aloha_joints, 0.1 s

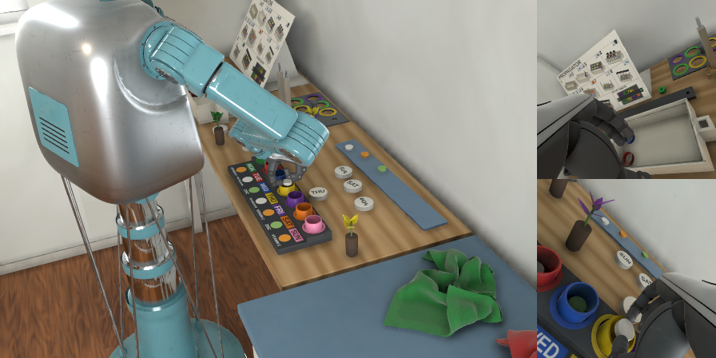R joints 40 47 -90 120 2 -88 110, 339 -215 47, -1 0 -100, 91 -42 -1, 11, tips 17 28 107, 17 65 108, 7 43 69. L joints 19 57 -8 112 45 -77 28, 472 400 243, 0 0 -100, -100 -8 0, 47, tips 15 -16 125, 21 -78 126, 4 -78 126. Torso joints 413. Base. Camera -688 -1311 983, 56 64 -52, 72 -69 -8
[0.324, 0.993, -0.142, 1.951, 0.791, -1.339, 0.485, 0.49, 0.015, -0.016, 0.125, 0.021, -0.078, 0.126, 0.004, -0.078, 0.126, 0.693, 0.824, -1.574, 2.095, 0.038, -1.528, 1.917, 0.12, 0.017, 0.028, 0.107, 0.017, 0.065, 0.108, 0.007, 0.043, 0.069, 0.413, 0.000, 0.000, 0.000]

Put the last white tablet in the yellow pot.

[0.324, 0.993, -0.142, 1.951, 0.791, -1.339, 0.485, 0.49, 0.015, -0.015, 0.125, 0.021, -0.077, 0.126, 0.004, -0.078, 0.125, 0.692, 0.823, -1.575, 2.094, 0.038, -1.527, 1.917, 0.16, 0.018, 0.025, 0.107, 0.017, 0.068, 0.108, 0.007, 0.043, 0.069, 0.413, 0.000, 0.000, 0.000]
